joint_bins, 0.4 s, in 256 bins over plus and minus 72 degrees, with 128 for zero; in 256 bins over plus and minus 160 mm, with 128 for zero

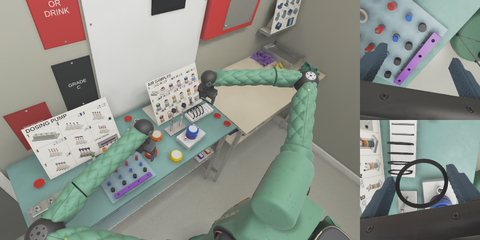R joints 128 58 -126 114 -87 90 127, 710 -394 229, 7 -27 -96, -97 -23 0, 75. L joints 88 45 -80 122 93 -98 10, 634 121 178, 0 0 -100, -92 -38 0, 92. Torso joints 630. Base. Camera 130 460 1152, 44 -49 -75, -64 -76 12

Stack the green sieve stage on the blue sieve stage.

128 117 125 138 116 135 141 166 124 147 130 132 127 129 114 214 129 128 128 128
